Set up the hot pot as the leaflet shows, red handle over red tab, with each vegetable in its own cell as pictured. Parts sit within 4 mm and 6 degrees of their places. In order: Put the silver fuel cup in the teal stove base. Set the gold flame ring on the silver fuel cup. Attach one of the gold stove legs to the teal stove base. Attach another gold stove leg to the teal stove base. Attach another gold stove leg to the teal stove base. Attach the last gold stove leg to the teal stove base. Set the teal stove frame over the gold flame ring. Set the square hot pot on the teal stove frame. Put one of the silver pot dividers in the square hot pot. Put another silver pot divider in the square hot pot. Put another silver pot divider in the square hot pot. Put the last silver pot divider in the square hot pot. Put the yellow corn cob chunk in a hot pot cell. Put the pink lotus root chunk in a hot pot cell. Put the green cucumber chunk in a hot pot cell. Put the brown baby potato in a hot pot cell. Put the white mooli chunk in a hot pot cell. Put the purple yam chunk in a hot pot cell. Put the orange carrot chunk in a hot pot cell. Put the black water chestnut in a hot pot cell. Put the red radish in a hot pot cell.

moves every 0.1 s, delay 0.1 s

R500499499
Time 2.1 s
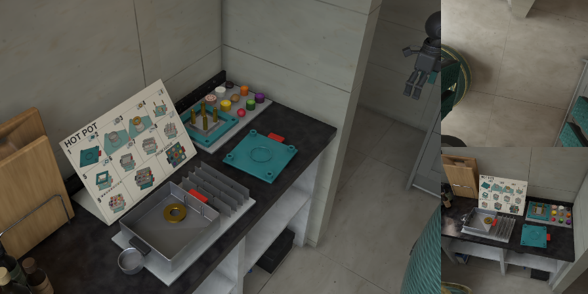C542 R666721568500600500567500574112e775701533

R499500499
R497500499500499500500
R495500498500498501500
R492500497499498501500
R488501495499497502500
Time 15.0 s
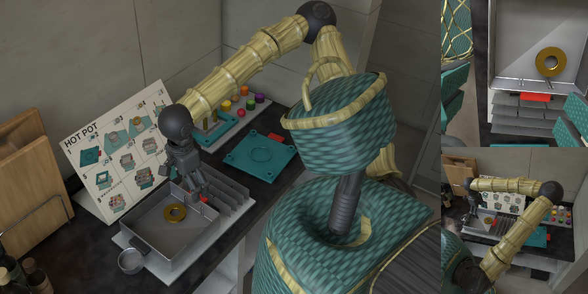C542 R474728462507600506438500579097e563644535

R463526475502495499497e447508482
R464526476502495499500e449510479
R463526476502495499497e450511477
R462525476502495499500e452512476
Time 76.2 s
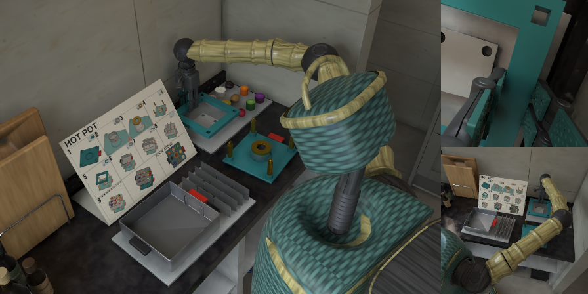C542 R469761604500600500421500561030e577687554

R524469479499499498500
R530473473
R534480468498499497500e541489498
R536488467497498497500
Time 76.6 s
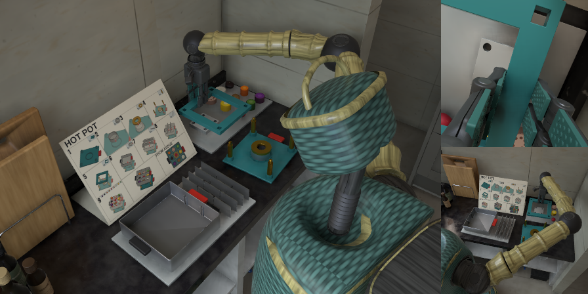C542 R480750595500600501421499561030e590679554

R537492467497498497500
R539495466e544497496
R539496466498498497500e542502496
R537498468
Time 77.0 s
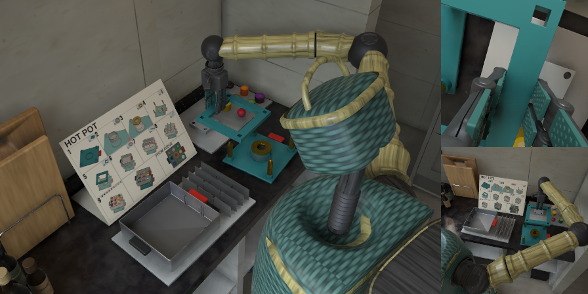C542 R496748580501600501419500559030e610677553

R535499469498499497500
R532499471498499497500
R528499475e529504494
R522501480498499497500
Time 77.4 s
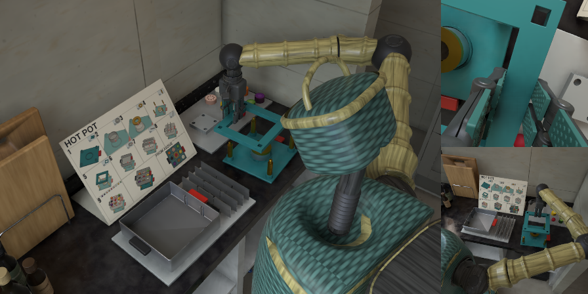C542 R511748567501600500418501558030e627677550

R517503484
R511503489498499498500
R506503493498499498500
R502502497
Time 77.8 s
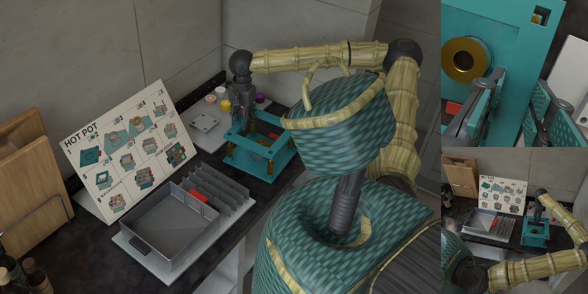C542 R518750561502600500417502556030e635680548

hold
R500497498
hold
R500497499
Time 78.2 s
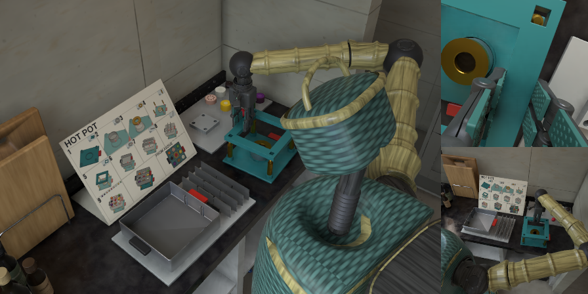C542 R518751561502600499417502556030e635680548

hold
R499498499
hold
hold
hold
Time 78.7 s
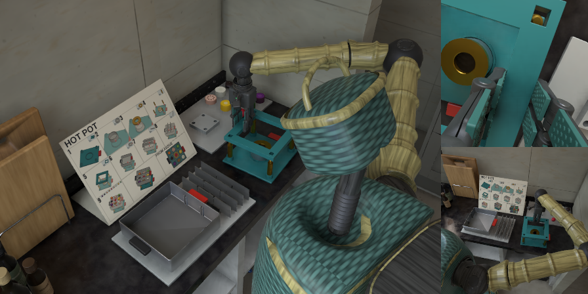C542 R518751561502600499417502556030e635680548

R500502501498501499500
R501506503497501499500
R502507502
R501505500
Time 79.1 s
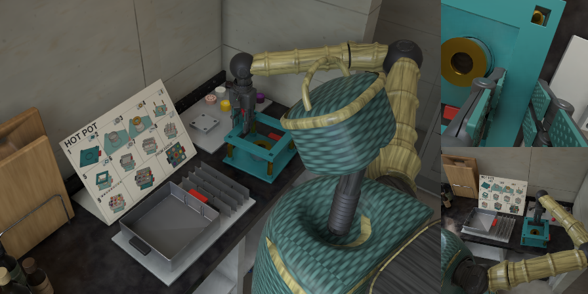C542 R518754562502600497418503557030e636681548

R500504498
R500507499
R500510500e502508502
R500513500e502508502
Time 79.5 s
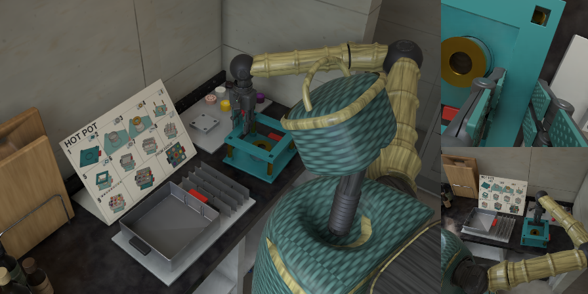C542 R518754562502600498418502557030e635682548

R500514499
hold
hold
hold
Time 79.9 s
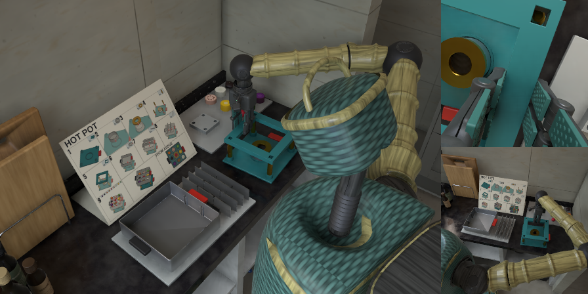C542 R518754562502600498418502557030e635682548

hold
R500510500
R500508500
R500505500
R501503500
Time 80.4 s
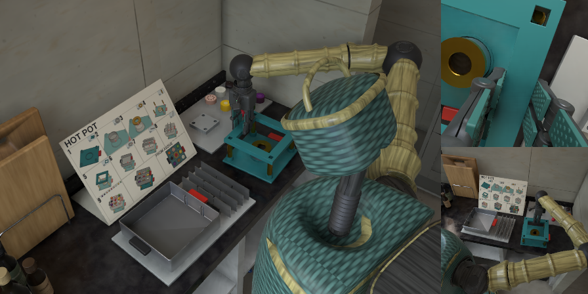C542 R518754562502600498418503557030e635682548

R501501500
R501498500
R500492500498500499500
R500486499
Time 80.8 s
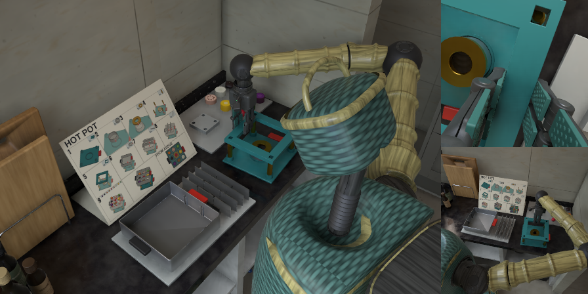C542 R518754562502600498418503557030e636682548

R500487498
hold
R500498499
hold
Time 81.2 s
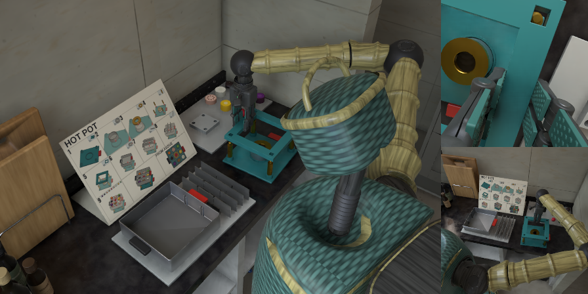C542 R518751562501600497418503557030e636681548

hold
hold
hold
hold
R499500500498501497500
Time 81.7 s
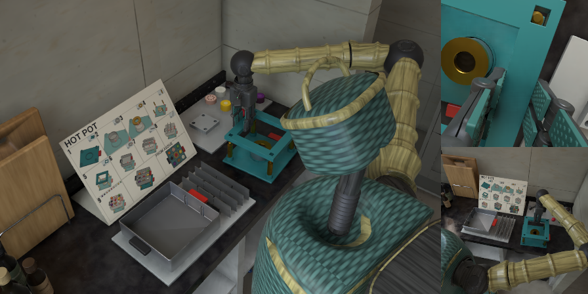C542 R518751562501600497418503557030e636681548

R499503500497501496500
R499504500497500497500
R500504499
R500504499498500498500
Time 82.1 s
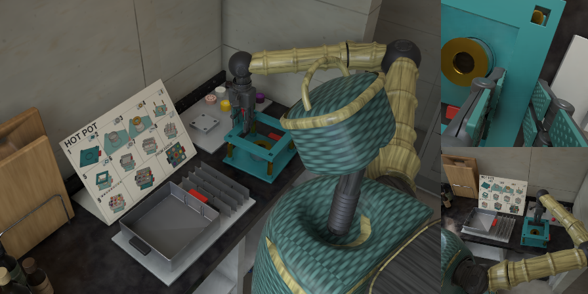C542 R518753562503600495418506557030e634681548

R500504499
R500506499
R501508499
R501511499
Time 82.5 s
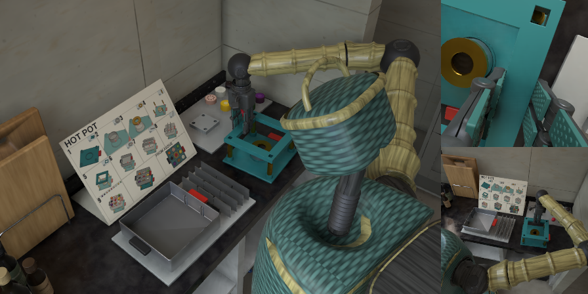C542 R518754562504600495418506557030e634681549

R500513499
Re502510502
hold
hold
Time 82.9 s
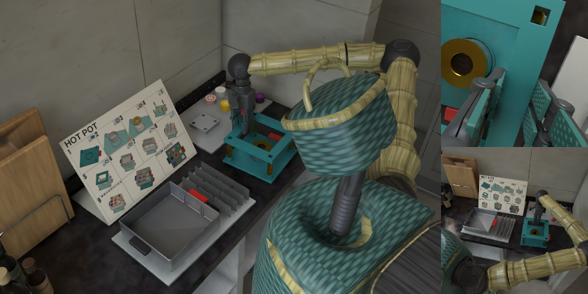C542 R518754562504600495418506557030e633681549

R501510499
R500507499
R500505499
R501503499
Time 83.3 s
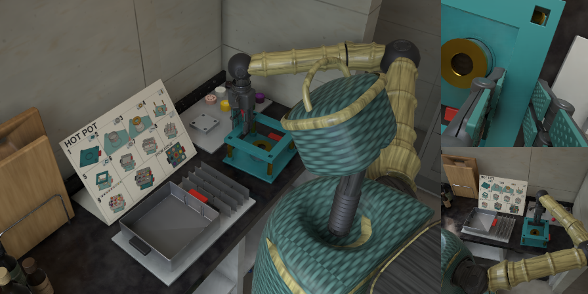C542 R518754562504600495418506557030e633681549

R501500499
R501497499
R500493498498499499500
R499490497498498499500e500502501
